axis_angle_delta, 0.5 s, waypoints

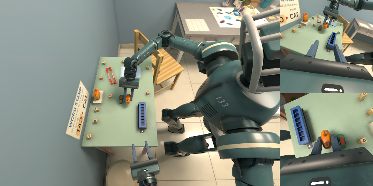R 495 -74 66, 5 60 -80, 100 -8 1, 28. L 415 201 128, 24 -93 -28, -97 -25 1, 49. Base. Camera 429 281 744, 0 -50 -86, -100 -4 3

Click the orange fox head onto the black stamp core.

right position: 4.3 -1.4 -0.1; rotation: -0.62 -0.76 0.19 7.2; gripper: 0.0
left position: 0.0 0.0 0.0
